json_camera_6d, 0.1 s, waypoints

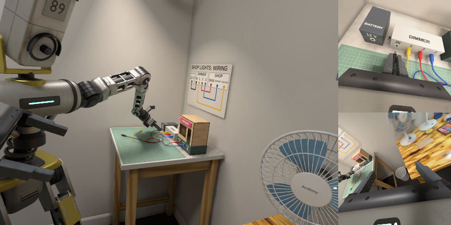R -220 71 362, 77 40 50, 24 53 -81, 110. L -68 112 1313, 65 60 46, 40 23 -88, 11. Base. Camera 1256, 9 -97 -21
{"right": {"position": [-0.220, 0.071, 0.362], "rotation": [0.590, -0.744, -0.314, 0.244, 0.535, -0.809], "gripper": 0.110}, "left": {"position": [-0.068, 0.112, 1.313], "rotation": [0.639, -0.763, 0.093, 0.405, 0.231, -0.885], "gripper": 0.011}, "base": [0.000, 0.000, 0.000]}

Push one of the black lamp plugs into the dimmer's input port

{"right": {"position": [-0.221, 0.071, 0.362], "rotation": [0.590, -0.744, -0.314, 0.243, 0.534, -0.809], "gripper": 0.110}, "left": {"position": [-0.062, 0.116, 1.317], "rotation": [0.641, -0.762, 0.087, 0.395, 0.231, -0.889], "gripper": 0.000}, "base": [-0.001, 0.000, 0.000]}
